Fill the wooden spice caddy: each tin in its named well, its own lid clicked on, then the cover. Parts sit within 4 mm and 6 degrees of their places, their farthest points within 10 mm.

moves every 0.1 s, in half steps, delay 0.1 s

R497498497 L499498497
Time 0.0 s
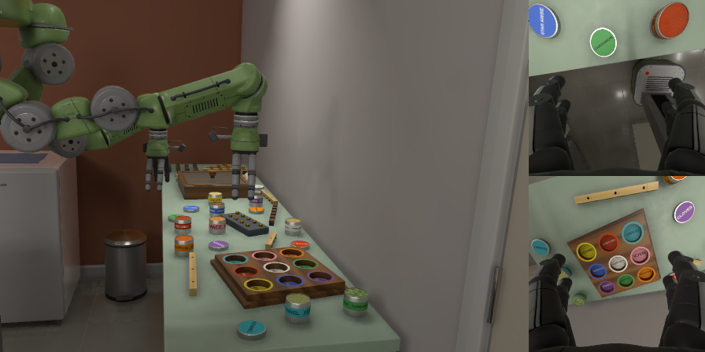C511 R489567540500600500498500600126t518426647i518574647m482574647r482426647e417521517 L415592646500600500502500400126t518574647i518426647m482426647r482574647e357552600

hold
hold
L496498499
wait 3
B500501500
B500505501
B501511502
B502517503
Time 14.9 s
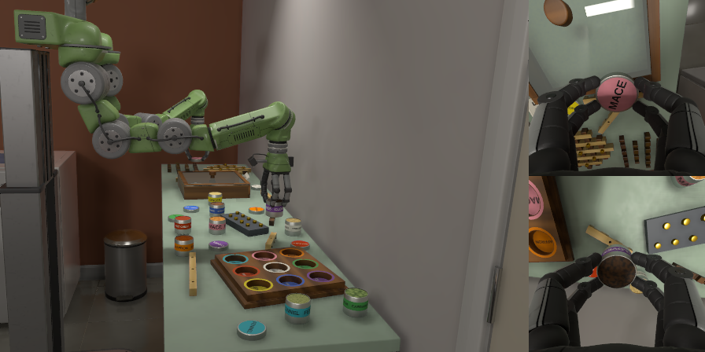C511 R514593601500600500463500593036t519474646i518526646m482527646r482473646e440545586 L432594780500600500400500497042t519529646i518471646m482470647r482531647e389554716

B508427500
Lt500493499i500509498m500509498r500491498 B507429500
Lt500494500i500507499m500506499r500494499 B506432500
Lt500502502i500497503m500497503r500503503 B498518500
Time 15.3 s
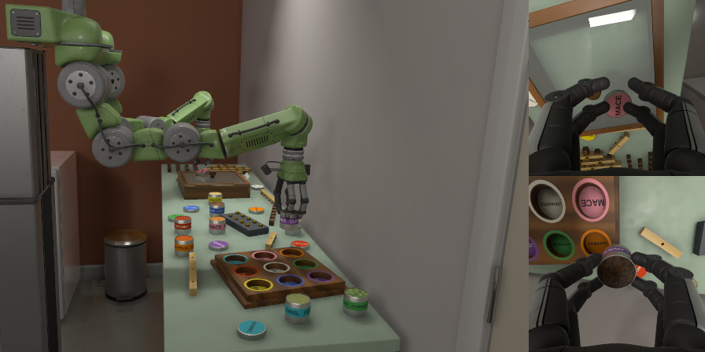C511 R524593572500600500462500593036t519474646i518526646m482527646r482473646e449545558 L441594751500600500400500497017t519518644i518485643m482485643r482515643e399554688

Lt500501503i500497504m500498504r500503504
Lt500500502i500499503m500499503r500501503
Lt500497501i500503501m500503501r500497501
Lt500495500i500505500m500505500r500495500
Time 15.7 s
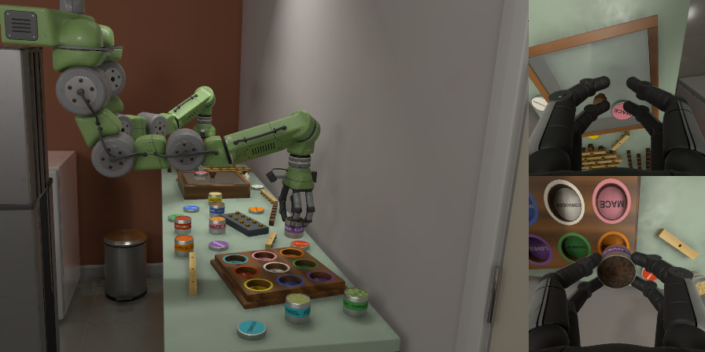C511 R521593577500600501463499593036t519474646i518526646m482527646r482473646e444545570 L439594757500600501400500498018t519518647i518484647m482484647r482516647e396554701

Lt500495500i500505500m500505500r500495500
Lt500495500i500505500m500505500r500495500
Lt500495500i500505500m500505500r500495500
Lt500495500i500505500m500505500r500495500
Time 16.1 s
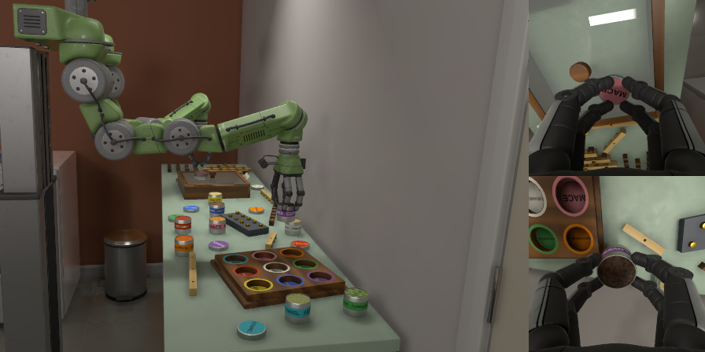C511 R522593584500600500462500592036t519474646i518526646m482527646r482473646e447545569 L438595762500600500400500496006t519512647i518490647m482490647r482511647e395554698

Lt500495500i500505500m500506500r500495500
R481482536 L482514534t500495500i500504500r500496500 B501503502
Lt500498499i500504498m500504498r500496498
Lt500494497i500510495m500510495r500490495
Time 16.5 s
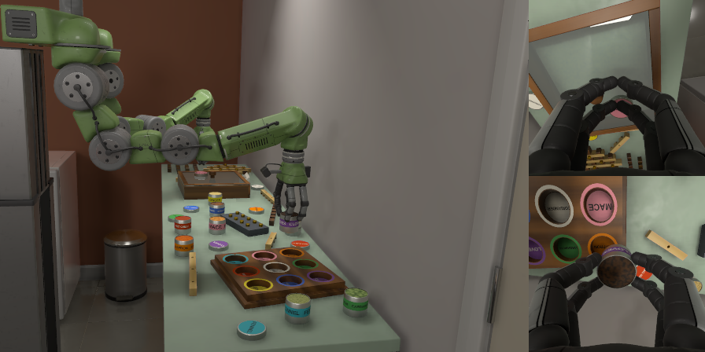C511 R520592578500600501463500593036t519474646i518526646m482527646r482473646e445545568 L438593757500600500400500498000t519507647i518494647m482494648r482507647e395554699

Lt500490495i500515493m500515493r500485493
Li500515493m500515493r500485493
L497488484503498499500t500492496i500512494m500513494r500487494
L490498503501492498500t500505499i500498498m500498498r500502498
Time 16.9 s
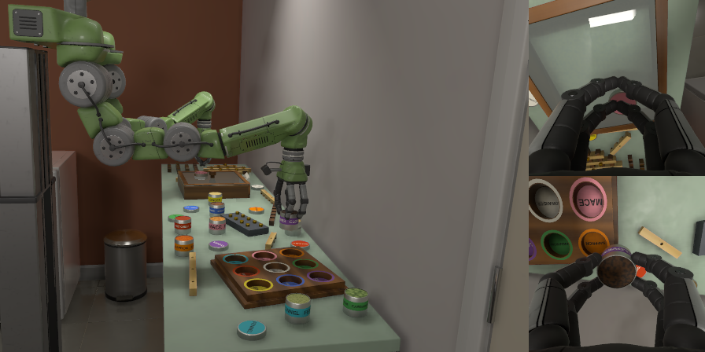C511 R522594578499600500463499593036t519474646i518526646m482527646r482473646e446545568 L440594758500600501400500498000t519506646i518495646m482495647r482506646e396554698

L489506520500486500500t500524501i500476501m500476501r500523501
L493506521500482500500t500529501i500465501m500466500r500534500
Re504500501 L497506516500480500500t500526500i500469501m500470500e502486507
L499502510500480500500m500483499
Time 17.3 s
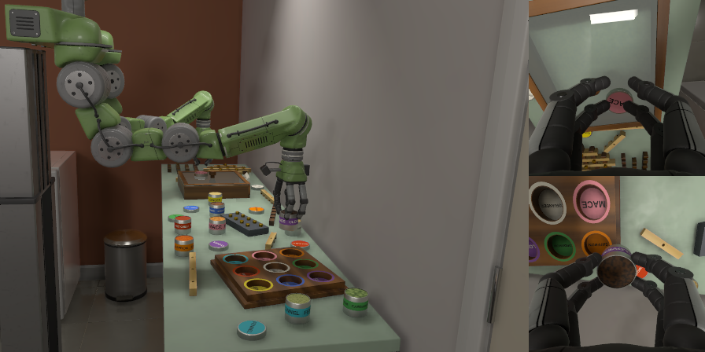C511 R521593579500600500463500593036t519474646i518526646m482527646r482473646e446545569 L439595761500600501401500487045t519532647i518471647m482471647r482530647e396553700

L496498507501482498500
L494498506501482498500i500498500r500502500
R497496497 L494500511502482501500t500499500m500500501
Ri501487496m501487496r501514496 L496502513502482501500t500499500m500501500
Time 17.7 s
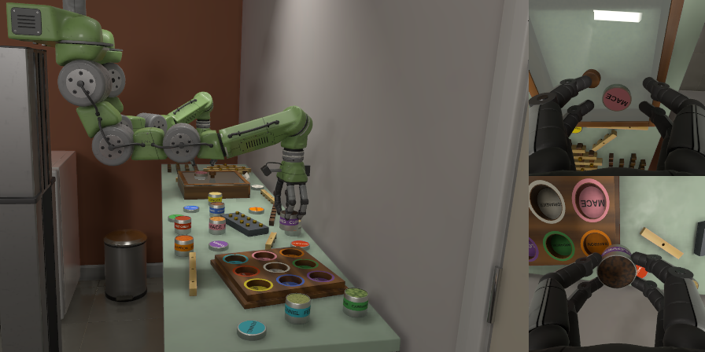C511 R521593579500600500463500593036t519474646i518526646m482527646r482473646e446545569 L438595763500600501403500474064t519540646i518460647m482460646r482540646e396551702

Ri501487496m501487496r501514496 L496502511500482500500m500501500
Ri501487496m501487496r501514496 L496502511501480498500i500501500
Rt499509498i501487497m501487497r501514497 L496500511501480498500
Ri501487497m501487497r501514497 L495500509500482500500
